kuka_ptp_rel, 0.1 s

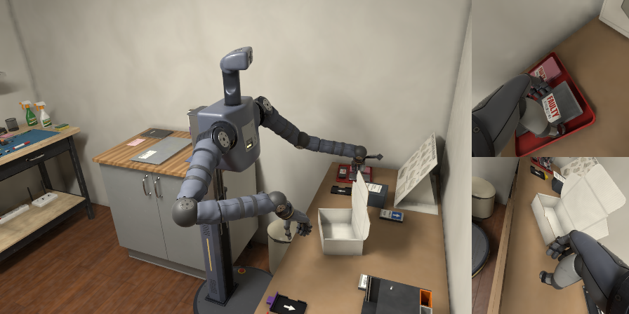R joints 23 70 -45 124 77 -50 -22, 388 -218 955, -1 0 -100, 45 89 0, 35, tips 15 22 125, 21 72 125, 4 72 126, -12 72 121, -28 75 109. L joints 31 37 -17 52 3 -81 92, 520 597 822, 0 0 -100, 12 -99 0, 73, tips 15 -2 124, 21 -90 125, 4 -91 125, -13 -91 121, -27 -86 110. Torso joints 798. Base. Camera 730 -1289 1789, -43 81 -41, 89 44 -7

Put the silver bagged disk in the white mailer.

R: PTP_REL {A1 0.04, A2 0.07, A3 0.05, A4 0.11, A5 0.04, A6 -0.05, A7 0.08}
R: GRIP(34.6)
L: PTP_REL {A1 -0.16, A2 0.88, A3 -0.52, A4 1.68, A5 1.01, A6 -1.28, A7 0.10}
L: GRIP(58.3)
